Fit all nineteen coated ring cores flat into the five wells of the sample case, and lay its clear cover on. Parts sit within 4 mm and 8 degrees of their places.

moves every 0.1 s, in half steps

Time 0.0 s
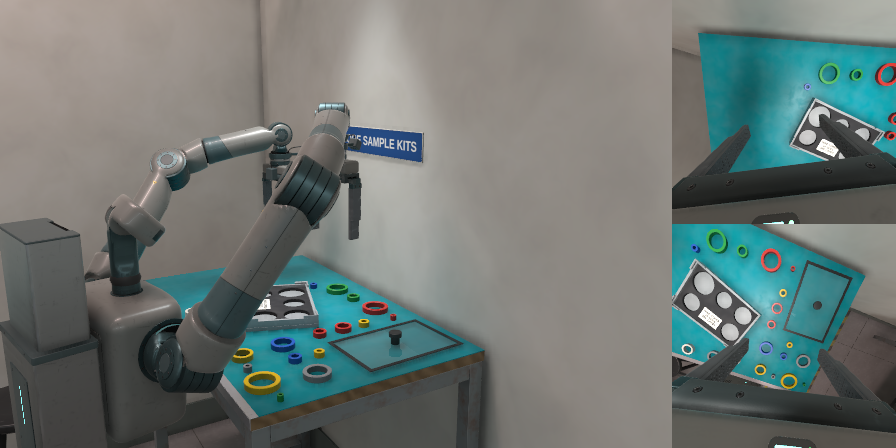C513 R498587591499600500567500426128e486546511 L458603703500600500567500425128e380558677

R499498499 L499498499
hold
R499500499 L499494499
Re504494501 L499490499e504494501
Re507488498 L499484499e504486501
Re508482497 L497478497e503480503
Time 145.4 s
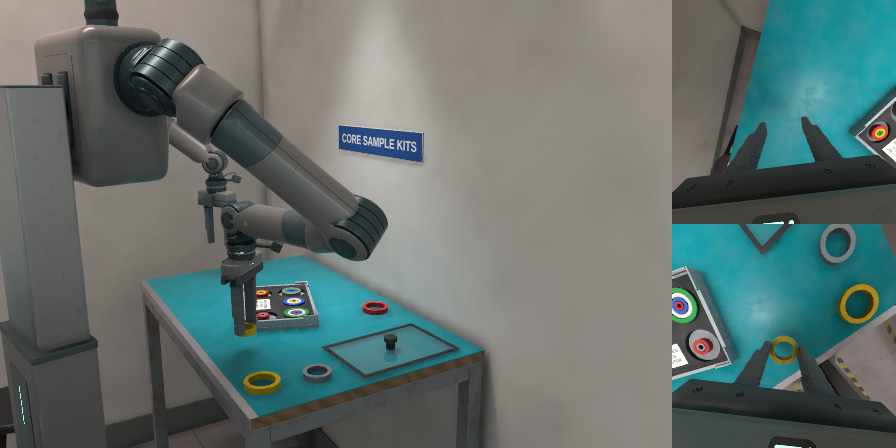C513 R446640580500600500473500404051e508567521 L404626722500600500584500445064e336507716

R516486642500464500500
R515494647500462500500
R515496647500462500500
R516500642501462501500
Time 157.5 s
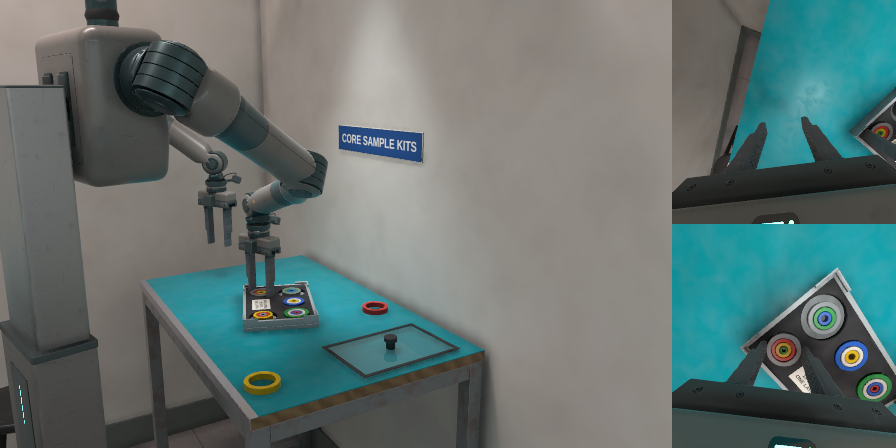C513 R444650666500600500578500437063e481551596 L404627722500600500584500445064e336507716

hold
hold
R500498497500500500510
R500498497500500500505
hold
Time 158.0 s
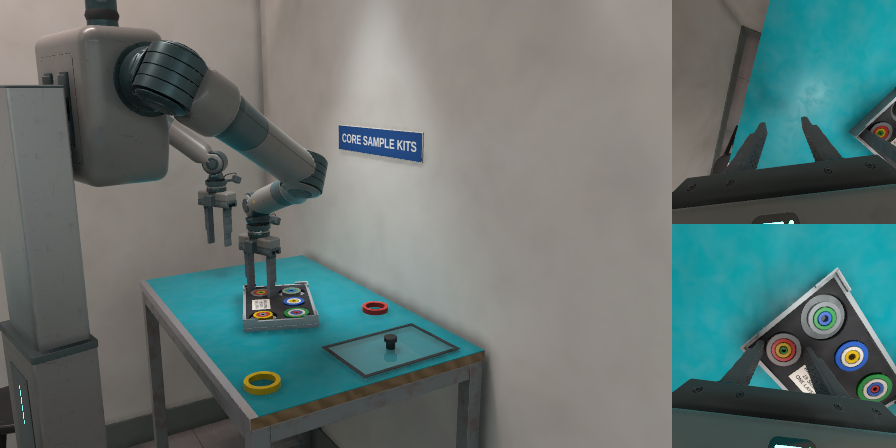C513 R444650666500600500578500437069e481551596 L404627722500600500584500445064e336507716

hold
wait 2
R500484497
R504468496
R535456489
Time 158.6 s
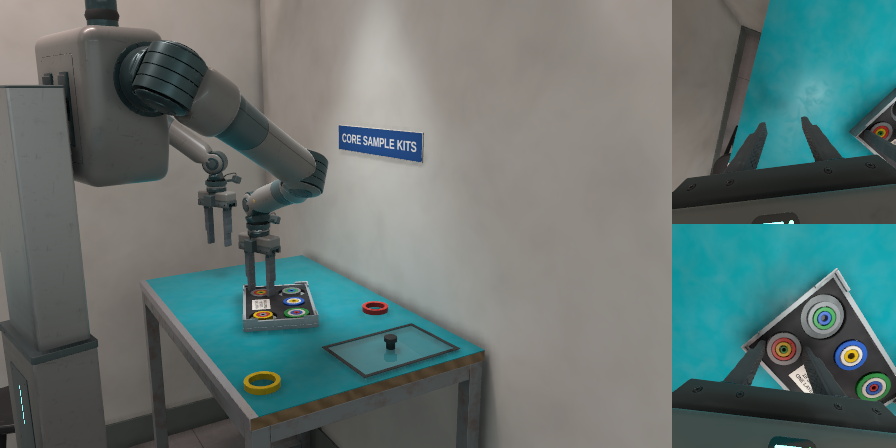C513 R444649666500600500578500437068e482550596 L404627722500600500584500445064e336507716

R570454477500502500500
R609466467
R631478460500502500524
R643490457
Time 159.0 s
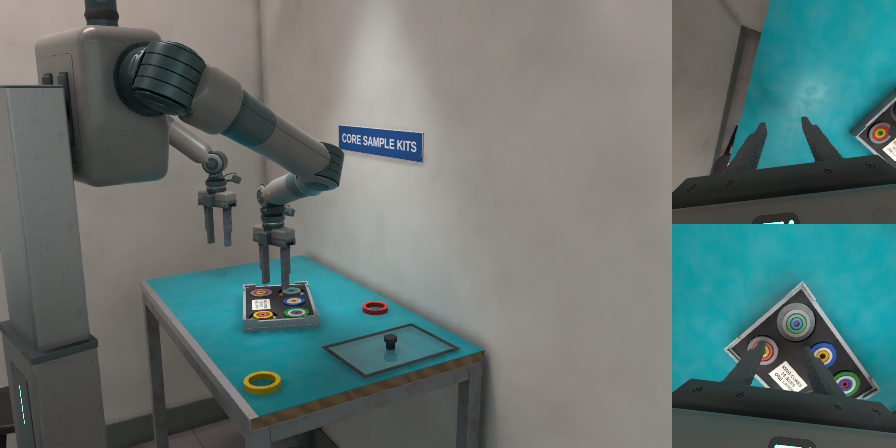C513 R458643663500600500577500436082e492546590 L404627722500600500584500445064e336507716

R647494458
R647496458
R645498457
R648498457
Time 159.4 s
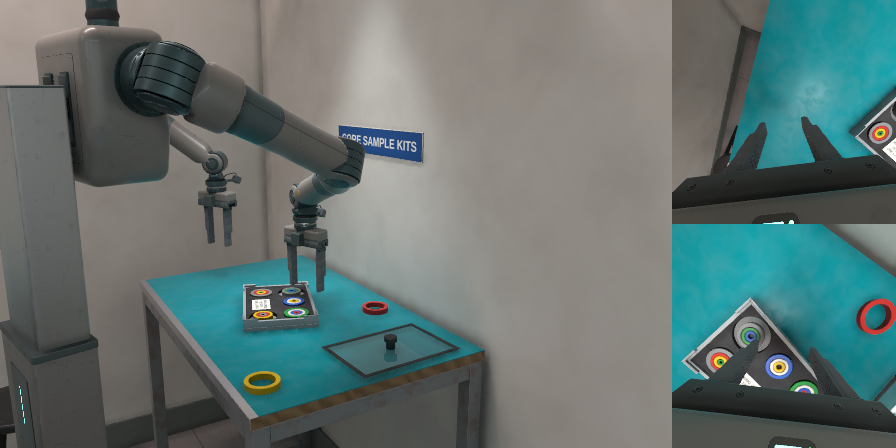C513 R481643657500600500577500436092e503542580 L404627722500600500584500445064e336507716

R648498457
R648496457500502500500
R647498455
R645498457
